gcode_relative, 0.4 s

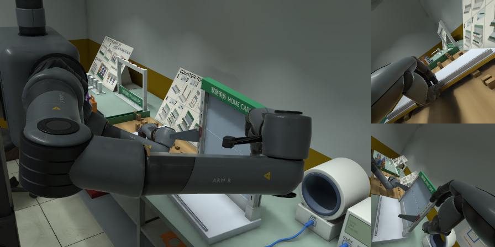R 417 -432 410, 28 41 -87, 48 73 50, 50, tips 17 13 124, 27 80 125, 6 80 125, -16 80 121. L 523 341 40, 2 54 -84, 7 -84 -53, 11, tips 16 -34 123, 25 -62 124, 6 -62 124, -14 -62 121. Base. Camera -79 -957 764, 47 78 -41, 87 -50 5

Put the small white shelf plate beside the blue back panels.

T1 G91 G1 X0.0 Y0.0 Z0.0 A0.0 B0.0 C0.0 S50.3
T2 G91 G1 X-0.5 Y0.5 Z3.0 A0.0 B0.0 C0.0 S0.0
T2 M100 (thumb) -0.2 -4.3 -0.3
T2 M100 (index) -1.0 2.4 -0.3
T2 M100 (middle) 0.0 2.1 -0.1
